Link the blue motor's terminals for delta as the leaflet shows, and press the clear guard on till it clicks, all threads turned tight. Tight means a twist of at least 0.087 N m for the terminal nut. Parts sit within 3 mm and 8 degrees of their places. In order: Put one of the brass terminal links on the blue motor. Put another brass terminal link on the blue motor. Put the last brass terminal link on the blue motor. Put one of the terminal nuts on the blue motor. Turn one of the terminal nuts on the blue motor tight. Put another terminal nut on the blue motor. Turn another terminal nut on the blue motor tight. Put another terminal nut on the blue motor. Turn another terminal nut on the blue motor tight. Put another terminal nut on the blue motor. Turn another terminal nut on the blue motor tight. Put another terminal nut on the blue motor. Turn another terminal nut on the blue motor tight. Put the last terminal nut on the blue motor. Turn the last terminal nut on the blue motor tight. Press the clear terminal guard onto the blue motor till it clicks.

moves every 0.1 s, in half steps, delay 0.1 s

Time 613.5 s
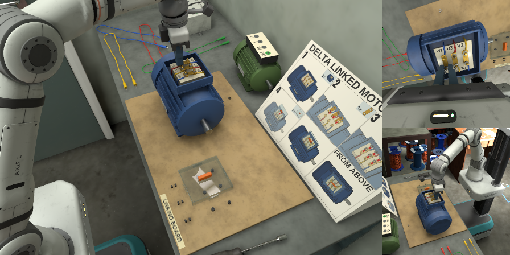C552 R484633415500600500504500400009e432561339

R500500500500616502500
R500500500502616502500
R500500500500616500500
R502500500500616500500
R502500500500616500500
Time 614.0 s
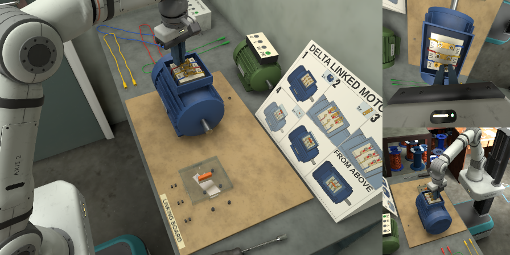C552 R484633415500600500418500442009e432561339

R500500500500616500500
R500500500500608500500
R500500500500568500500
hold
hold
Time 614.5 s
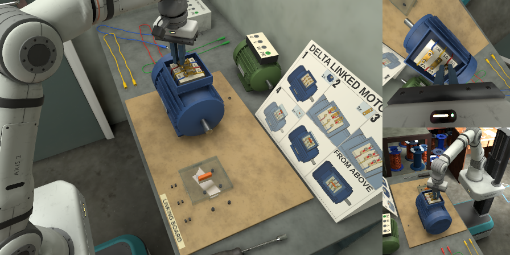C552 R484633415501600500405501533009e432561339

R500500500500500500500
hold
R500500500500500500510
R500500500500500500505
hold
hold
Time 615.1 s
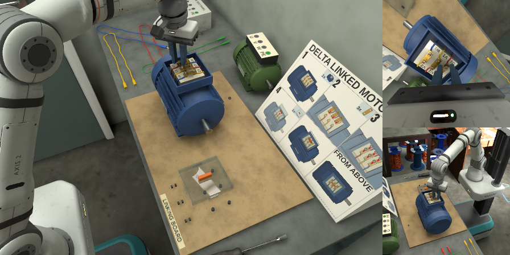C552 R484633415501600500406501534014e432561339

R500500498500492500500
R500500500500452500500
R500498500500410500500
R500498500500390500500
R500500500500384500500
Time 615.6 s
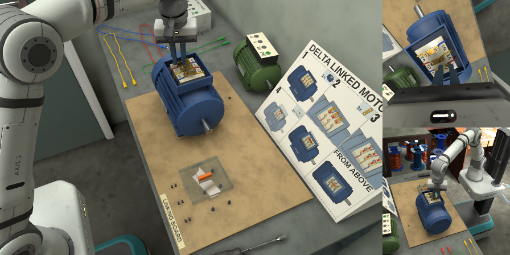C552 R484633415500600500401500489014e432561339

R500500500500384498500
R500500500500386498500
R500498498500386500500
R500500500500384500500
R500500500500384500500
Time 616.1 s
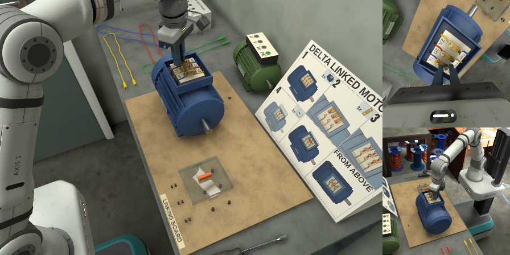C552 R484633415500600500475500403014e432561339

R498500500500386500500
R500498500500386498500
R500498500500386498500
R500500500500384500500
R500500500500384500500
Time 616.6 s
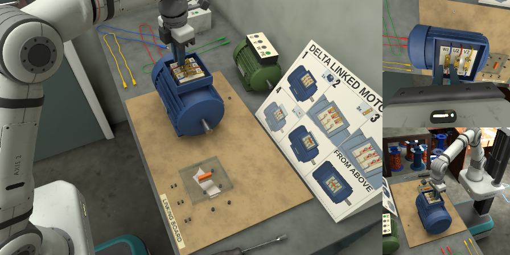C552 R484633415500600500566500425014e432561339

R500500500500386498500
R500498498500386498500
R500500498500384500500
R500500500500384500500
R500500500500386498500
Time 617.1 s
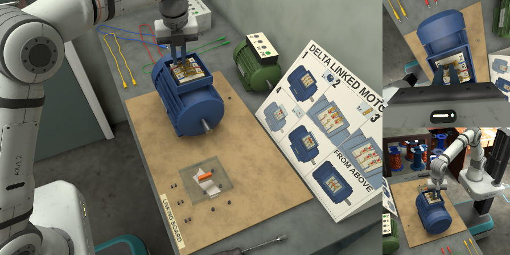C552 R484633415499600500594501535014e432561339

R500498500500386498500
R500498500500386500500
R500500500500384500500
R500500500502384498500
R498500500502394498500
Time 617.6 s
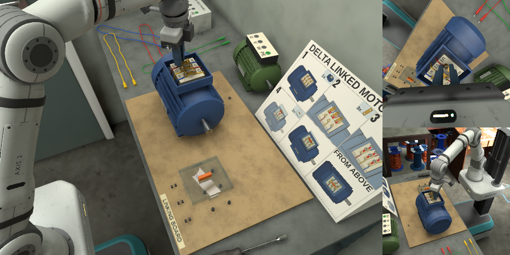C552 R484633415500600500512500599014e432561339

R498498500500434500500
R500500500
R502500500500496500500
hold
hold
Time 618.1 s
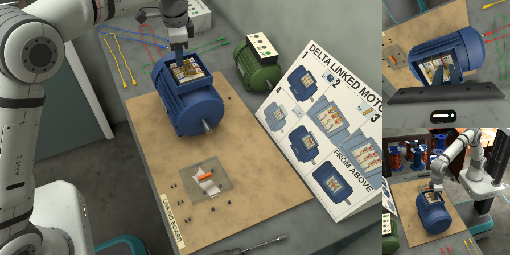C552 R484632415500600500482500598014e432561339

R500500500500502500486
hold
R498500500500500500500
hold
R498500498500508500500
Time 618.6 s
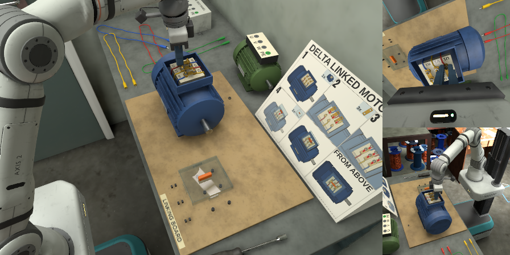C552 R484633415500600500483500598009e432561339

R498500498500548500500
R498500498500592502500
R498500498500612502500
R498500500500616502500
R498500500500616502500
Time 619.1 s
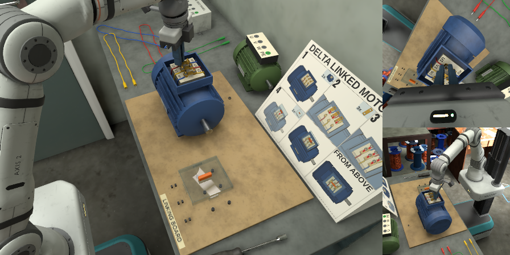C552 R484633415500600500549500587009e432561339

R498500500500614502500
R500500500500614502500
R500500500500616502500
R500500502500616502500
R500500502500614502500
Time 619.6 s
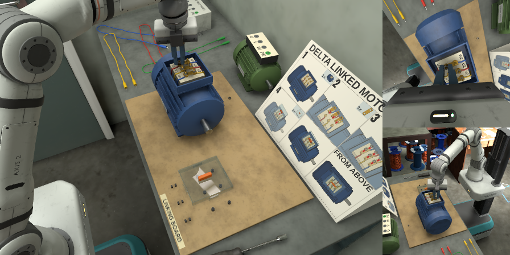C552 R484633415500600500600500496009e432561339

R500500502500614502500
R502500502500616502500
R502500502500616500500
R502500500500616500500
R502500500502614500500
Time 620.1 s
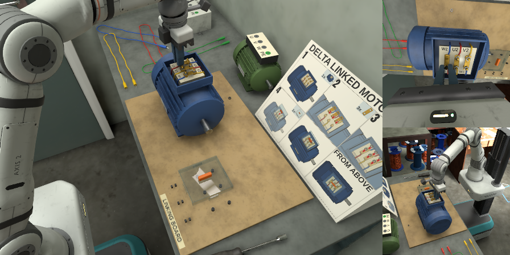C552 R484633415500600500543500410009e432561339

R502500500502614500500
R502500500500616500500
R502500500500616502500
R502500498500616502500
R502500498500614500500
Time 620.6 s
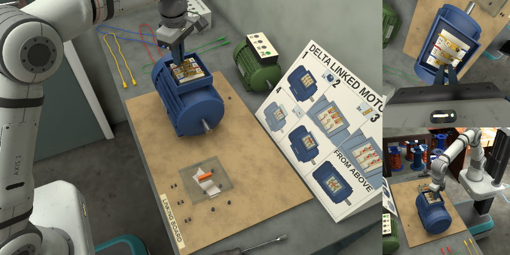C552 R484633415500600500431500428009e432561339

R502500498500614500500
R502500498500616500500
R502500498500616500500
R502500498498606500500
R500500498498566500500
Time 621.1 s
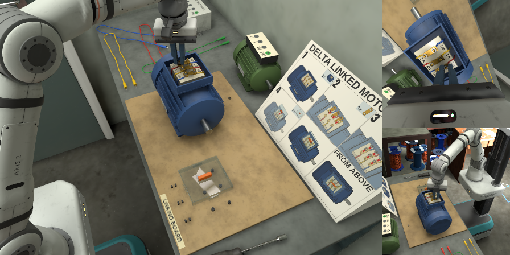C552 R484633415500600500403500525009e432561339

R500500498500524500500
hold
hold
R500500498500500500510
R500500498500500500505
hold
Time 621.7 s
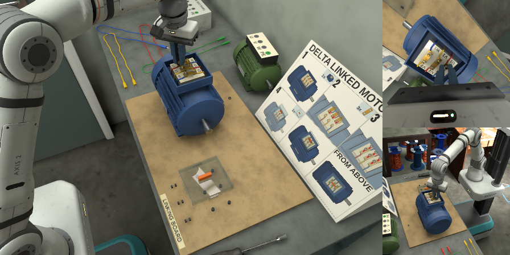C552 R484633415501600500407500536009e432561339

hold
hold
hold
R500500500500492500500
R500500500500450500500
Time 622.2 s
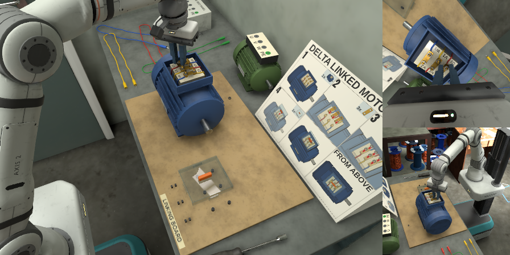C552 R484633415501600500406500533014e432561339

R500498500500408500500
R500498500500390500500
R500500500500386498500
R500500500500384498500
R498500498500384500500
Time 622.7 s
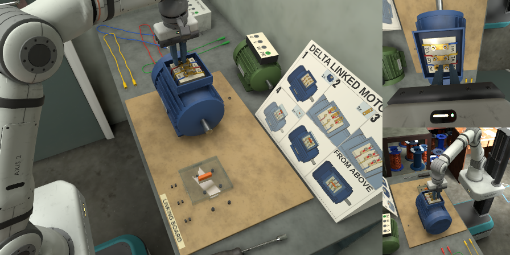C552 R484633415500600500414501448014e432561339

R500500498500386500500
R500498500500386498500
R500498500500384498500
R500500500500384500500
R500500500500386500500
